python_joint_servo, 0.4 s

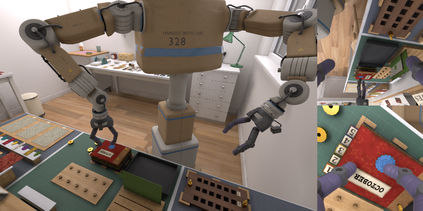R joints 50 76 -108 118 -40 -32 37, 160 -416 74, 0 0 -100, 14 99 0, 35, tips 0 -26 146, 0 25 147. L joints 88 9 -127 66 -27 37 -38, 414 35 195, -21 -53 -82, 93 -37 0, 95, tips 0 56 146, 0 -55 147. Torso joints 670. Base. Camera 735 -342 560, -84 26 -48, 29 96 1
right.servo_j([0.877, 1.324, -1.876, 2.061, -0.695, -0.560, 0.644])
right.gripper.move(0.035)
right.move_thumb(0.000, -0.026, 0.146)
right.move_index(0.000, 0.025, 0.147)
left.servo_j([1.539, 0.157, -2.216, 1.160, -0.465, 0.642, -0.665])
left.gripper.move(0.095)
left.move_thumb(0.000, 0.056, 0.146)
left.move_index(0.000, -0.055, 0.147)
torso.move(0.670)
base.move(0.000, 0.000, 0.000)

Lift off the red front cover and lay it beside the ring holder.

right.servo_j([0.944, 1.226, -1.849, 2.024, -0.815, -0.537, 1.289])
right.move_thumb(0.000, -0.027, 0.146)
right.move_index(0.000, 0.026, 0.146)
left.servo_j([1.543, 0.160, -2.213, 1.169, -0.467, 0.639, -0.663])
left.move_index(0.000, -0.056, 0.147)
torso.move(0.669)
